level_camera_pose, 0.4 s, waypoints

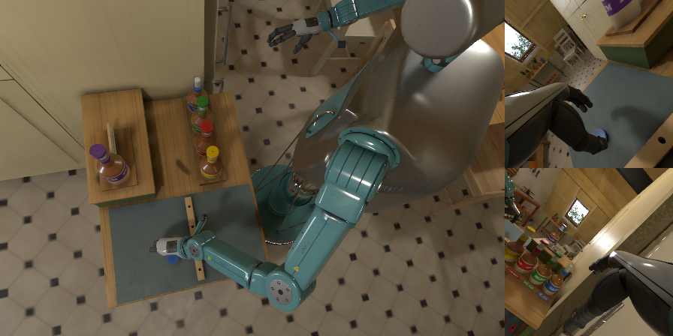R 242 862 721, -47 88 -11, -86 -48 -19, 96, tips 15 -12 123, 21 106 124, 4 106 125. L -106 1098 65, 1 100 0, 100 -1 7, 64, tips 15 -7 124, 24 -86 125, 6 -86 125. Base. Camera 1194, 14 94 30, 99 -15 0
R560716430453588489414452481096t500500500i500500500m500500500 L474775266501600500600499507064t500500500i500500500m500500500 B500500500

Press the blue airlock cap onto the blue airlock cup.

L474784257501600500600499510064
